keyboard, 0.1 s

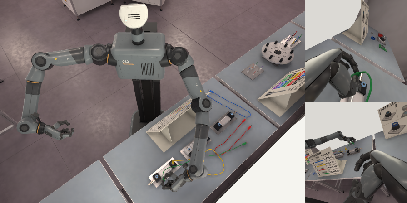R -496 1021 494, 66 44 60, 57 22 -79, 12, tips 17 27 107, 26 66 109, 6 44 75, -13 40 67. L 11 1216 244, -78 50 38, 33 -18 93, 0, tips 16 -35 107, 25 -56 110, 6 -45 63, -14 -43 56. Base. Camera 1314, -3 84 54, 100 4 0

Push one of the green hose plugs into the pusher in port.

-
